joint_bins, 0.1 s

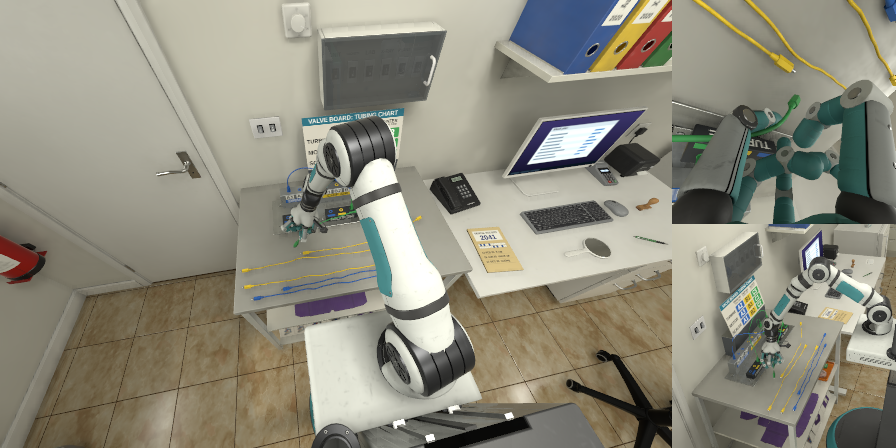R joints -13 48 98 -146 -37 94, 587 209 920, -3 34 -94, 33 89 31, 26, tips 0 -17 146, 26 -8 108, 16 21 108, -12 16 147, 20 7 93. Torso joints 795. Base. Camera 15 173 1732, 58 -12 -81, -20 -98 0

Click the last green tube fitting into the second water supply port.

125 122 140 143 147 114 43 128 128 128 128 128 128 128 128 128 128 128 128 128 128 128 128 128 128 128
